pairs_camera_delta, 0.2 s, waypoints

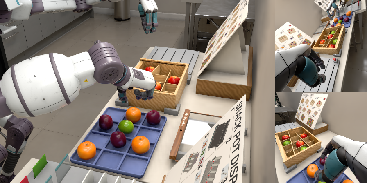R -8 20 1035, -14 56 82, 96 -11 24, 29, tips 22 24 153, 22 92 155, 9 54 93. L 47 -303 1512, 1 87 50, -45 -44 77, 16, tips 22 -40 153, 34 -76 155, 9 -76 154. Base. Camera 1459, -1 -86 -50

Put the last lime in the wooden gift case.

R: position x=-13 y=+31 z=-24 rotation rx=+6.4 ry=-5.3 rz=-2.0 grip=+1 thumb thumb_x=+0 thumb_y=+0 thumb_z=+0 index index_x=+1 index_y=+0 index_z=+0 middle middle_x=+0 middle_y=+1 middle_z=+0 | L: position x=+0 y=+0 z=+0 thumb thumb_x=+0 thumb_y=+0 thumb_z=+0 index index_x=+0 index_y=+0 index_z=+0 middle middle_x=+0 middle_y=-1 middle_z=+0 | base forward=+0 left=+0 turn_left=+0.0
